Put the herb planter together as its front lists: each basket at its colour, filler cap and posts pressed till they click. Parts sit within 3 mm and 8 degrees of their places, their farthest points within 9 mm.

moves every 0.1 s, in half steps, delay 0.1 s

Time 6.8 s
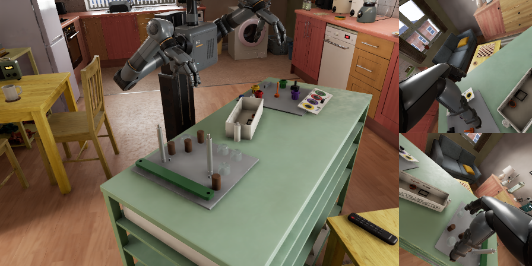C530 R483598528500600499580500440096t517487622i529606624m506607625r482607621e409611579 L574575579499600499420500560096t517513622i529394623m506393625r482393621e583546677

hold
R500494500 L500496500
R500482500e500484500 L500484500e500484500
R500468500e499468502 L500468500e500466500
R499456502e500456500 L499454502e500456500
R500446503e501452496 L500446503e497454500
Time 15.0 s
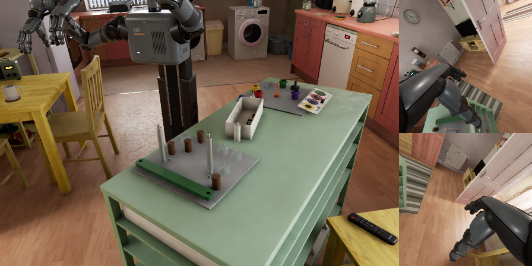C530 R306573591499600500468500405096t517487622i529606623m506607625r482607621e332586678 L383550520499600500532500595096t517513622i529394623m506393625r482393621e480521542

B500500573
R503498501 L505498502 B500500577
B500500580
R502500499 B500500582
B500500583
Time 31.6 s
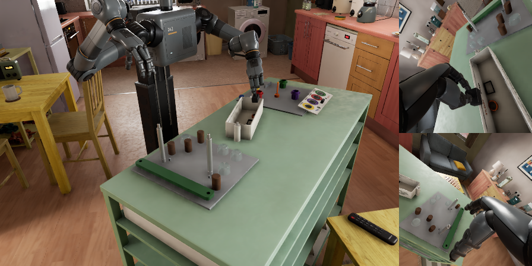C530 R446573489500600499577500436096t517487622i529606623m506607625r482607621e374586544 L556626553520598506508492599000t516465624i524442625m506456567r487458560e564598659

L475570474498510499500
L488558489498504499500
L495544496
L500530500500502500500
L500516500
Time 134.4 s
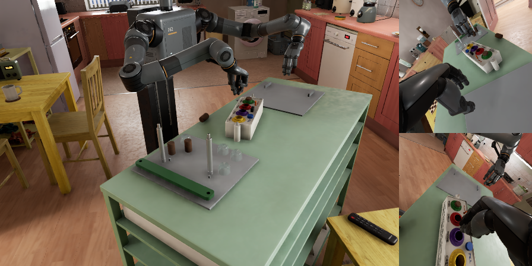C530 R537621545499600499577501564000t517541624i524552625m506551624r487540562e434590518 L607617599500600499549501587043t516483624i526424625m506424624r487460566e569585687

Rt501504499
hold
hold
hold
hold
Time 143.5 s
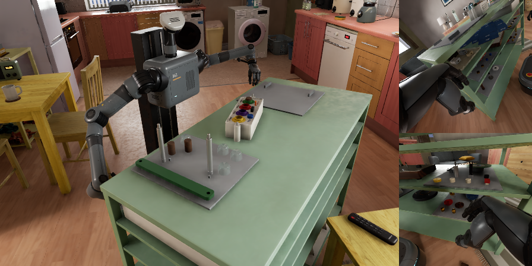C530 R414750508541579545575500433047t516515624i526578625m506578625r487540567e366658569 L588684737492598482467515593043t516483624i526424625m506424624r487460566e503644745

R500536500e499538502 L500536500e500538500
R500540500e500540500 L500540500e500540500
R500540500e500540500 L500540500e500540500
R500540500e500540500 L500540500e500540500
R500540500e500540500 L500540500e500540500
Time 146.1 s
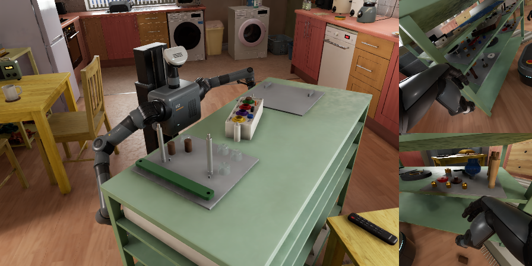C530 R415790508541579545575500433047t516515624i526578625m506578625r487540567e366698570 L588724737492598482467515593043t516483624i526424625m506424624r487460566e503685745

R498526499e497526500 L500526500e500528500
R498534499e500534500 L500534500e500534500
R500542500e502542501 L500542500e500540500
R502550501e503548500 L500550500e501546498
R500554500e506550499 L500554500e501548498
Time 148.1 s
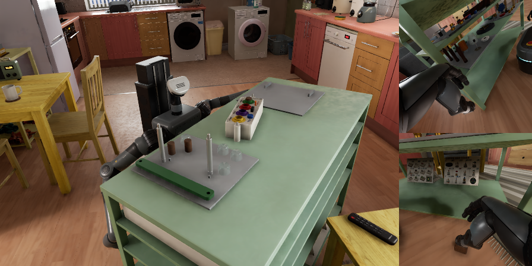C530 R414834509541579545575500433047t516515624i526578625m506578625r487540567e366742569 L588768737492598482467515593043t516483624i526424625m506424624r487460566e503728744

R500540500e501540498 L500540500e500538500
R500538500e500538500 L500538500e500538500
R500536500e498536499 L500536500e500538500
R500538500e498538499 L500538500e500538500
R500538500e500540500 L500538500e500540500
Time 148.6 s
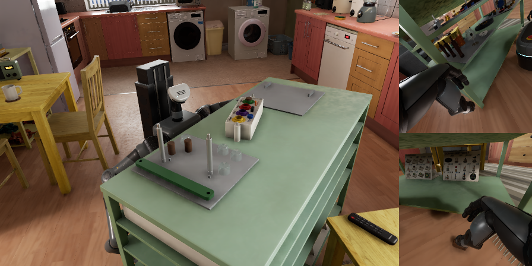C530 R414844509541579545575500433047t516515624i526578625m506578625r487540567e366752569 L588778737492598482467515593043t516483624i526424625m506424624r487460566e503739745

R500538500e500540500 L500540500e500540500
R500540500e500540500 L500540500e500538500
R500538500e500540500 L500538500e500538500
R500532500e497534500 L500532500e500536500
R500524500e494528501 L500524500e500532503
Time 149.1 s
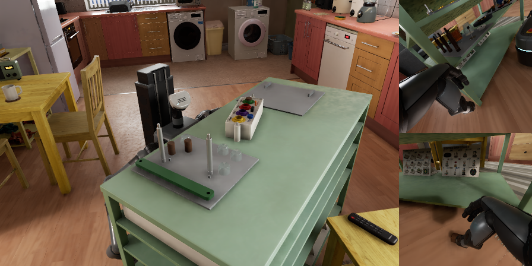C530 R414854509541579545575500433047t516515624i526578625m506578625r487540567e366763570 L588788737492598482467515593043t516483624i526424625m506424624r487460566e503749745

R498516499e494518501 L500516500e502520501
R500508500e500508500 Le500510500
hold
hold
hold
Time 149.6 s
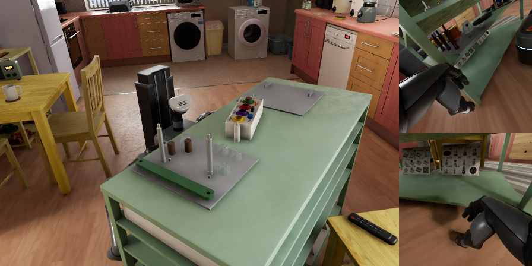C530 R415856508541579545575500433047t516515624i526578625m506578625r487540567e365765570 L588790737492598482467515593043t516483624i526424625m506424624r487460566e503752745

hold
R500510503497500500500t500501500i500499500m500499500
R502520504494500498500
R505536506488500493500
R507548510483498492500t500503500i500497500m500497500
R509552512483498492500i500498500m500499500
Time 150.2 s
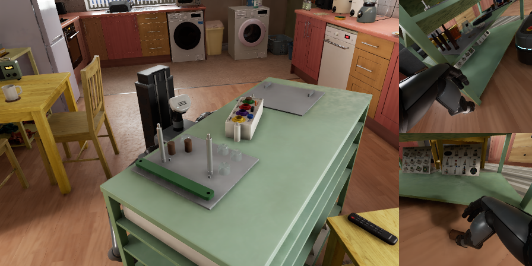C530 R415862509543581540575493434045t517516624i526577625m506577625r487540567e369771572 L588790737492598482467515593043t516483624i526424625m506424624r487460566e503752745

R508548509486500495500t501507499i500496499m500497499r500500498
R507540508492500497500t500501500i500499500m500499500r500500501
R507530508t500504500i500497500m500497500r500500499
R506522505t500499500i500500501m500499500r500500501
R505518504
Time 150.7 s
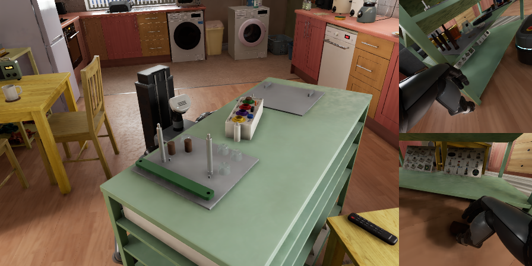C530 R417873512546582534575485435036t517521623i526574625m506574624r487540566e375779573 L588790737492598482467515593043t516483624i526424625m506424624r487460566e503752745

R503510500i500501500
hold
hold
Rt500502500i500496499m500498500
Rt500504500i499494499m500496500
Ri500495500
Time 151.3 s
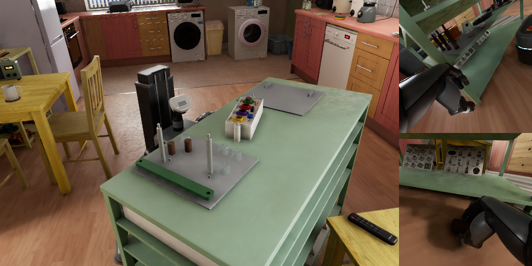C530 R418875512546582534575485435035t517521623i526572624m506573624r487540567e376780573 L588790737492598482467515593043t516483624i526424625m506424624r487460566e503752745

Rt500504500i500496500m500496500
Rt500503500i500497500m500496500
Rt500503500i500496500m500496500
Rt500503500i500496500m500496500
Rt500501500i500501500m500500499
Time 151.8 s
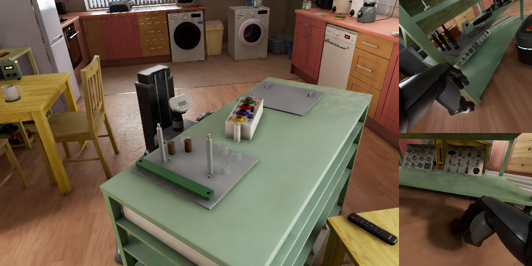C530 R418875512546582534575485435025t517525623i525566625m506567625r487540567e376780573 L588790737492598482467515593043t516483624i526424625m506424624r487460566e503752745

Rt500505499i500499499m500499499r500500499
Rt501509498i500497499m500497499r500500497
Rt501510498i500496499m500496499
Ri500495499m500495499r500500497
Rr500500497
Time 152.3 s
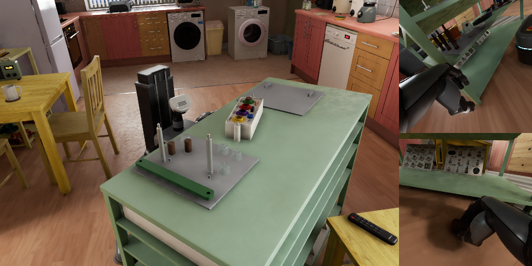C530 R418875512546582534575485435024t517526623i525566624m506567624r487540563e376780573 L588790737492598482467515593043t516483624i526424625m506424624r487460566e503752745

Rm500495499r500500497
Rr500500497
hold
R500492500t500509498r500501497
R500482500
R500468500e474476508
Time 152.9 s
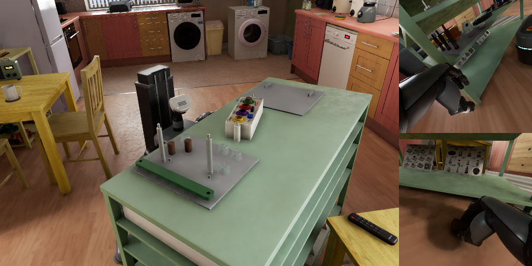C530 R418872512546582534575485435024t517526623i525566624m506567625r487541558e374779574 L588790737492598482467515593043t516483624i526424625m506424624r487460566e503752745

R500456500t501509498m500495498r500501498
R499450502
R500452500
R500464500
R500476500
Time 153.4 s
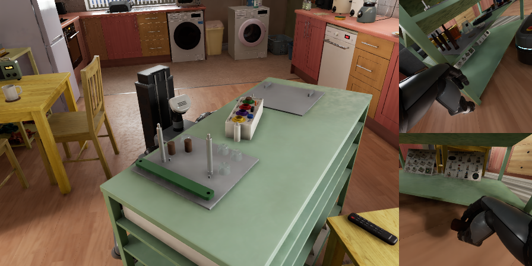C530 R418861512545583534575485435023t517526623i525566624m506566624r487542556e367771577 L588790737492598482467515593043t516483624i526424625m506424624r487460566e503752745

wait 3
R500500500
hold
hold
R500498500
R500494500e498490499 L500494500e500492500
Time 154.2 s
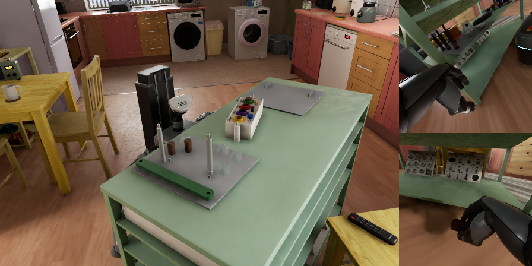C530 R418860512546582534575485435023t517526623i525566624m506566624r487542556e366770577 L588790737492598482467515593043t516483624i526424625m506424624r487460566e503752745

R500488500e500482497 L500486500e500484500
R500482500e500478500 L500480500e500478500
R500476500e500474500 L500476500e500474500
R500468500e500468500 L500470500e500468500
R500462500e499462502 L500462500e500462500
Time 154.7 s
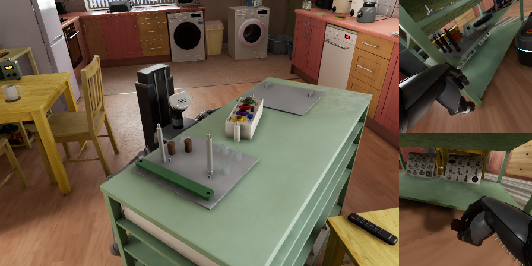C530 R418854512546582534575485435023t517526623i525566624m506566624r487542556e366763577 L588784737492598482467515593043t516483624i526424625m506424624r487460566e503746745

R500458500e498458503 L500458500e500462500
R500452500e495456504 L500452500e500460500
R500454500e498456503 L500454500e500460500
R500458500e499458502 L500458500e500460500
R500462500e500462500 L500462500e500462500
